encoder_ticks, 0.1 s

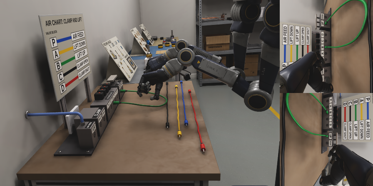R joints -16 12 30 107 5 -62 -68, 543 -297 939, 44 -53 -73, 80 60 4, 29, tips 16 17 107, 16 78 107, 6 43 74, -10 40 66, -22 39 60. L joints -61 20 38 99 -36 -62 -31, 542 76 939, 44 53 -73, -80 60 -5, 29, tips 16 -17 107, 16 -78 108, 6 -44 74, -10 -40 66, -21 -39 60. Torso joints 619. Base. Camera 426 1006 1282, 14 -94 -32, -99 -11 -9
1868,2182,2388,3266,2106,1344,1273,29,16,17,107,16,78,107,6,43,74,-10,40,66,-22,39,60,1359,2280,2475,3174,1644,1340,1694,29,16,-17,107,16,-78,108,6,-44,74,-10,-40,66,-21,-39,60,619,0,0,2048

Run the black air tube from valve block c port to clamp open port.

1842,2153,2391,3294,1991,1356,1407,29,16,17,106,16,78,107,6,43,73,-10,40,65,-22,39,60,1322,2271,2475,3182,1534,1277,1822,29,16,-16,106,17,-77,107,6,-44,74,-10,-41,65,-21,-39,60,619,0,0,2048
